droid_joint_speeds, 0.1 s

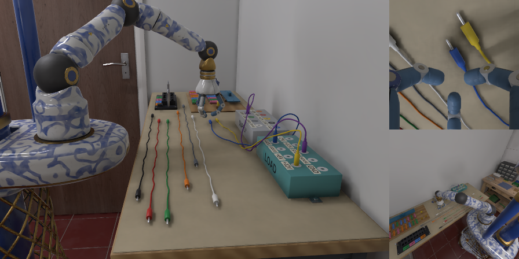R joints -62 55 -44 81 40 61 71, 506 318 885, 0 -1 -100, 49 -87 1, 28, tips 0 -22 133, 19 11 133, -19 11 133. Torso joints 538. Base. Camera 361 -862 1215, 8 95 -31, 100 -8 0

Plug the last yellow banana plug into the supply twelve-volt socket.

[0.03, 0.06, 0.02, -0.08, 0.01, 0.01, 0.02, 0.80, 0.000, 0.000, 0.000, 0.000, 0.000, 0.000, 0.000, 0.000, 0.000, 0.000, 0.000, 0.000, 0.00]
